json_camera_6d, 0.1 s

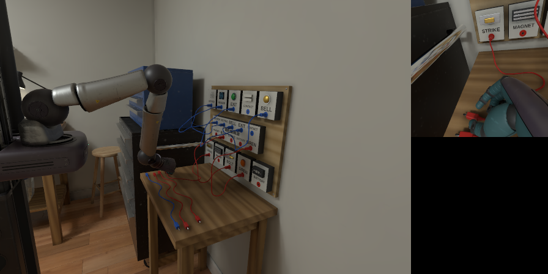R -214 171 1104, -29 51 81, 93 -5 37, 10, tips 15 29 124, 15 65 125, 6 44 74, -10 41 66, -22 39 59. Base. Camera 456, 4 -97 -23
{"arm": {"position": [-0.214, 0.171, 1.104], "rotation": [-0.230, -0.857, 0.460, 0.929, -0.053, 0.367], "gripper": 0.010, "thumb": [0.015, 0.029, 0.124], "index": [0.015, 0.065, 0.125], "middle": [0.006, 0.044, 0.074], "ring": [-0.010, 0.041, 0.066], "little": [-0.022, 0.039, 0.059]}, "base": [0.000, 0.000, 0.000]}

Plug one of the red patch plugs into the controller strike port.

{"arm": {"position": [-0.215, 0.184, 1.117], "rotation": [-0.222, -0.857, 0.465, 0.933, -0.049, 0.355], "gripper": 0.010, "thumb": [0.015, 0.030, 0.124], "index": [0.015, 0.065, 0.125], "middle": [0.006, 0.044, 0.074], "ring": [-0.010, 0.041, 0.065], "little": [-0.022, 0.039, 0.059]}, "base": [0.000, 0.000, 0.000]}
